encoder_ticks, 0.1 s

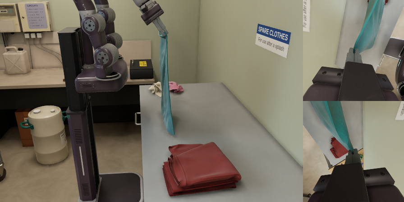R joints 14 -19 -15 132 -2 46 -102, 341 -265 1349, 56 -16 -81, 83 3 56, 4. L joints -27 -11 -18 130 2 44 -64, 346 39 1349, 51 -28 -81, -86 -7 -51, 5. Torso joints 813. Base. Camera 207 -1519 1534, 5 92 -38, 100 -6 -2
2210,1833,1877,3555,2029,2570,884,4,1743,1918,1842,3529,2066,2546,1314,5,813,0,0,2048

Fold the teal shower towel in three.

2210,1833,1877,3555,2029,2569,884,0,1743,1918,1842,3529,2066,2547,1314,6,813,0,0,2048
